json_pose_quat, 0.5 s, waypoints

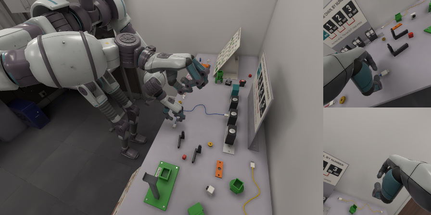R 740 -358 1184, 58 -9 -81, 80 -11 58, 7, tips 24 39 133, 26 78 135, 9 54 93. L 586 -157 789, 3 0 -100, -100 -6 -2, 7, tips 24 -38 133, 27 -78 135, 8 -54 93. Base. Camera 814 -751 1483, -34 66 -67, 92 37 -11
{"right": {"position": [0.740, -0.358, 1.184], "rotation": [0.234, 0.719, 0.623, 0.198], "gripper": 0.007, "thumb": [0.024, 0.039, 0.133], "index": [0.026, 0.078, 0.135], "middle": [0.009, 0.054, 0.093]}, "left": {"position": [0.586, -0.157, 0.789], "rotation": [0.007, -0.730, 0.684, -0.011], "gripper": 0.007, "thumb": [0.024, -0.038, 0.133], "index": [0.027, -0.078, 0.135], "middle": [0.008, -0.054, 0.093]}, "base": [0.000, 0.000, 0.000]}

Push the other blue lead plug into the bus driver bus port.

{"left": {"position": [0.590, -0.154, 0.778], "rotation": [0.007, -0.727, 0.687, -0.010]}}
